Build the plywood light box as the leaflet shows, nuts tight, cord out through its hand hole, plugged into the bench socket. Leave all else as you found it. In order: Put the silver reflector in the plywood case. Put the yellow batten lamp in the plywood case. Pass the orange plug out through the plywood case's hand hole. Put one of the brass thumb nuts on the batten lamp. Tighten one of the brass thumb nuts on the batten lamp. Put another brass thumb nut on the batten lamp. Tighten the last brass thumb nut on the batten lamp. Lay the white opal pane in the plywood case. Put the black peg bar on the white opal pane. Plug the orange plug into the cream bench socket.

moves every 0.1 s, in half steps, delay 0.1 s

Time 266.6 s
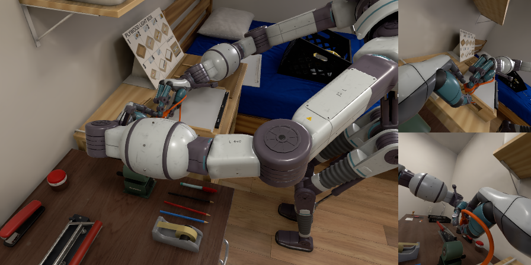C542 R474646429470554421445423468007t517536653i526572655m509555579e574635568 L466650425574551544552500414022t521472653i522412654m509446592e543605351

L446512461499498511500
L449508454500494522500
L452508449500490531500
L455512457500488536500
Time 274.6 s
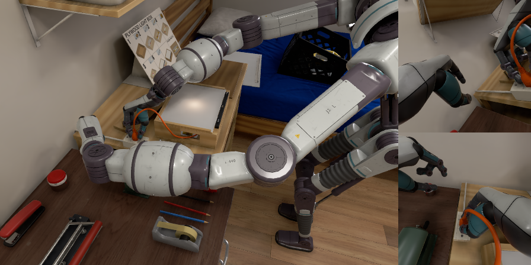C542 R444680441491592462412510546007t518536653i526571655m509555579e553611531 L410666422462575554538566436022t521471653i522412654m509445593e547626360

hold
R499492502t506531490i503471488m500501499
hold
hold
R500496500t507532490i503470487
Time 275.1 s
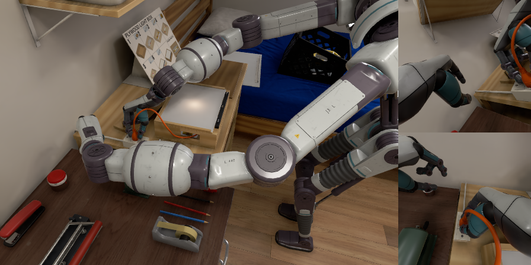C542 R444680441490592463412510546007t517535653i526571655m509556578e553611531 L410666422461575554538566436022t521471653i522412654m509445593e547626360

Ri503471487
R500498500t506524493i502480491m500499503
Rt505508498i499499498m500498509
Rt505497500i498513500m500497510
Rt505495500i497514500m500500511
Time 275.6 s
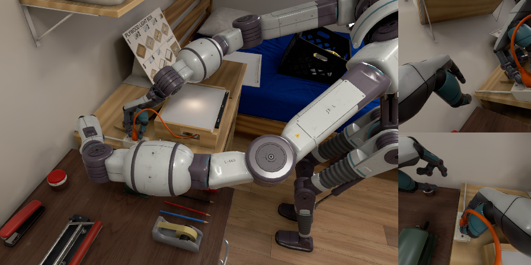C542 R444679441490592462412510546009t517535653i524574655m509553586e553611531 L410666422461575554538566436022t521471653i522412654m509445593e547626360

Rt505495500i497514500
Rt504496500i499506500
Ri500501500
R502496501
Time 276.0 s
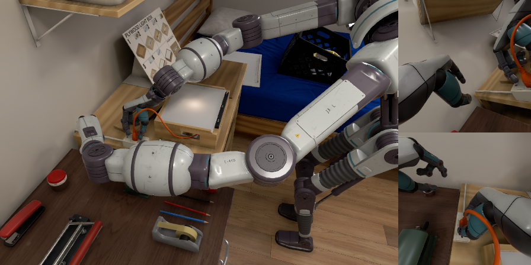C542 R443679441490592462412510546021t523529653i522587655m509555592e553611531 L410666422461575554538566436022t521471653i522412654m509445593e547626360

R504480513
R507460526t499500500i500499500 L504496497
R508450533t499501500 L517484489
R508452533e498474544 L532472476
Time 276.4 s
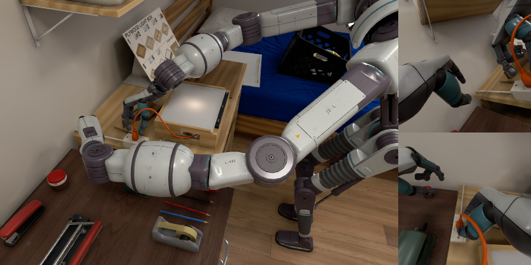C542 R444672445490592463412509546021t523529653i523586655m509554592e553608537 L411665421462575554538566436022t521471653i522412654m509445593e548626358

R511454531e499472542 L540466466
R516452531t499501500e500476547 L541468465
R531450541504498506500e508480567 L540466466e542498454
R547450549504498513500e516484587 L539468468500500500500
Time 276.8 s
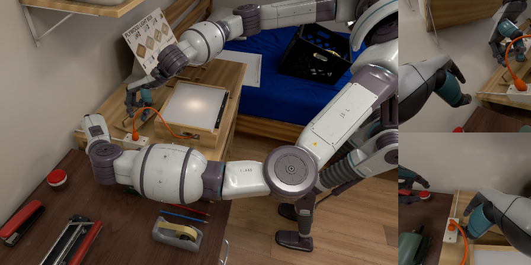C542 R449662452488592464412507546019t522530653i523585655m509554592e553603549 L420658413461575554538566436022t521471653i522412654m509445593e557624346

R556442553504498518500e522482592 L538464470
R562446554506498519500e526484590 L540466471
R563448553506498519500e528482586 L541468469
R564452551507498517500e531482581 L538468465
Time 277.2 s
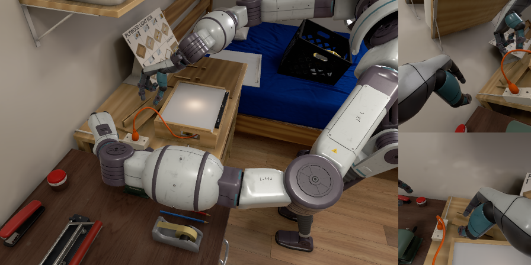C542 R461650464475591467411492545019t522530653i523585655m509554592e559600568 L428651407461575553538566436022t521471653i522412654m509445593e565619336

R561450552507498517500e531482576 L537466467e537490467
R560450553504500518500e534482574 L538466470e538494470
R562452554504500518500e535482572 L540470471500502500500e537484467
R563448553507498517500e537480568 L535468471e534482468
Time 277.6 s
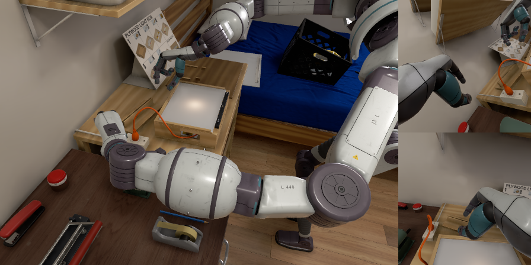C542 R474639476462588470413478544019t522530653i523585655m509554592e566596584 L436643400461575554538566436022t521471653i522412654m509445593e574616328

R563448553507498517500e539480565 L523482481e520492483
R558454550507498517500e540482559 L508494493
R534472531
R510494512501500503500
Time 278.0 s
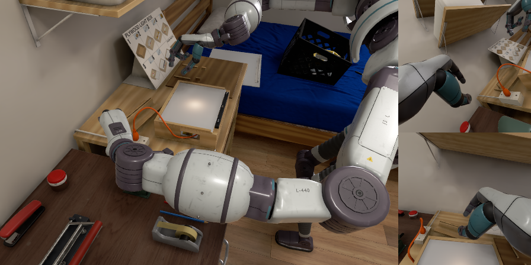C542 R485629485453584473416466542019t522530653i523585655m509554592e574592596 L439640397461575554538566436022t521471653i522412654m509445593e576615326

R498504499
hold
hold
hold
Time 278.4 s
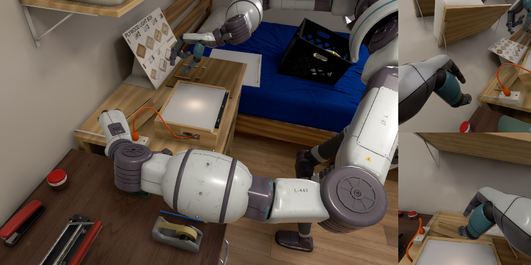C542 R485629485453584473416466542019t522530653i523585655m509554592e574593596 L439641397461575554538566436022t521471653i522412654m509445593e576615326

R502500501
L502500501
R500502500
hold
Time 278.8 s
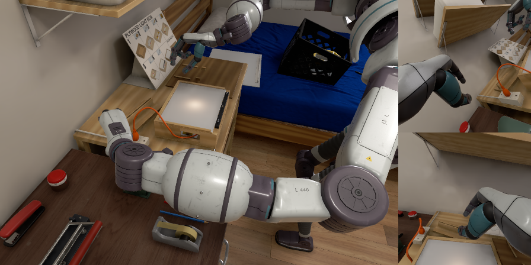C542 R485629485453584473416466542019t522530653i523585655m509554592e574593596 L439641397461575554538566436022t521471653i522412654m509445593e577615326

hold
hold
hold
hold
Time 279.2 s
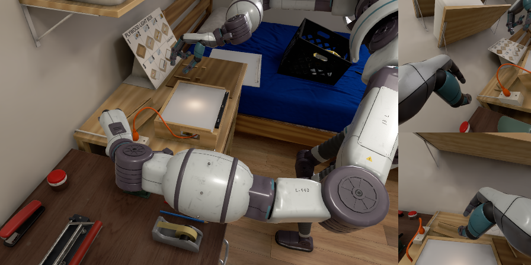C542 R485629485453584473416466542019t522530653i523585655m509554592e574593596 L439641397461575554538566436022t521471653i522412654m509445593e577615325

hold
hold
hold
hold
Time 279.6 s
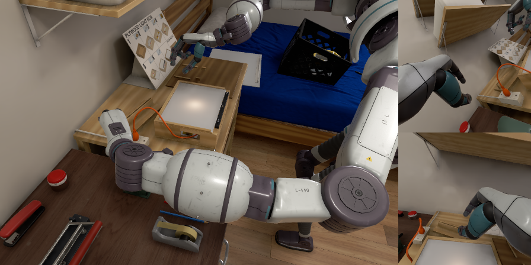C542 R485629485453584473416466542019t522530653i523585655m509554592e574593596 L439641397461575554538566436022t521471653i522412654m509445593e577615325

done
